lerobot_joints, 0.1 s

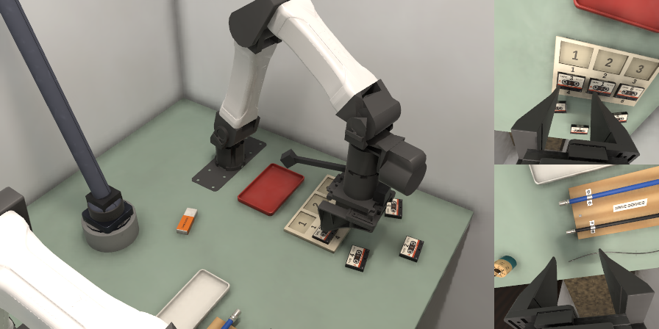R joints 1 28 72 83 91 0, 397 -297 964, -6 -2 -100, -1 100 -2, 75. L joints 11 15 105 59 90 13, 340 235 892, 0 1 -100, -3 100 1, 57. Camera 608 -419 1592, -44 63 -64, 82 57 -1
{"right_j1.pos": 1.0, "right_j2.pos": 27.9, "right_j3.pos": 72.0, "right_j4.pos": 83.4, "right_j5.pos": 91.0, "right_j6.pos": 0.5, "right_grip.pos": 100, "left_j1.pos": 11.4, "left_j2.pos": 15.3, "left_j3.pos": 105.4, "left_j4.pos": 59.4, "left_j5.pos": 90.5, "left_j6.pos": 13.2, "left_grip.pos": 76}

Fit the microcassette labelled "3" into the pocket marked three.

{"right_j1.pos": 1.0, "right_j2.pos": 27.9, "right_j3.pos": 72.0, "right_j4.pos": 83.4, "right_j5.pos": 91.0, "right_j6.pos": 0.5, "right_grip.pos": 100, "left_j1.pos": 13.2, "left_j2.pos": 15.8, "left_j3.pos": 105.8, "left_j4.pos": 58.4, "left_j5.pos": 90.5, "left_j6.pos": 15.0, "left_grip.pos": 76}
